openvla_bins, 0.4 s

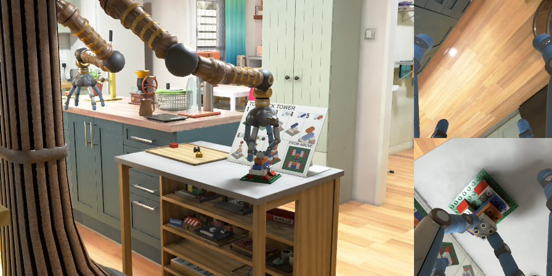R 214 53 1943, 0 98 19, -89 -9 45, 25, tips 0 -22 178, 116 0 177, 1 22 178, -116 0 177. L -684 -182 2767, 0 98 19, 64 14 -76, 195, tips 0 110 179, 110 0 179, 0 -110 179, -110 0 179. Base. Camera 529, 0 -98 -19

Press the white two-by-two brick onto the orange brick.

128 135 130 128 128 128 13 128 128 128 128 128 128 127 128 128 128 128 128 127 128 128 128 128 128 255 128 128 128 128 128 128 128 128 128 128 128 128 128 128 128
